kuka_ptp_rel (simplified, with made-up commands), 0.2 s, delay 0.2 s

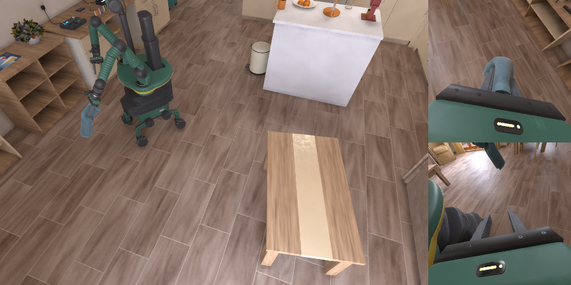R joints 28 23 -27 137 57 75 15, 328 -234 697, 34 74 -58, 91 -42 0, 45. L joints 17 15 -5 115 48 19 117, 571 337 751, 62 0 -79, 1 -100 0, 27. Torso joints 343. Base. Camera 595 2062 2103, -37 -53 -76, -82 57 0

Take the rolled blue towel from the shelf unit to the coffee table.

R: PTP_REL {A1 0.04, A2 0.33, A3 0.07, A4 -0.29, A5 0.08, A6 0.10, A7 0.04}
L: PTP_REL {A1 -0.36, A2 0.14, A3 -0.17, A4 -0.14, A5 -0.38, A6 -0.09, A7 0.51}
L: GRIP(18.5)
SET_base({forward -7.6, left 25.7, turn_left 2.82})
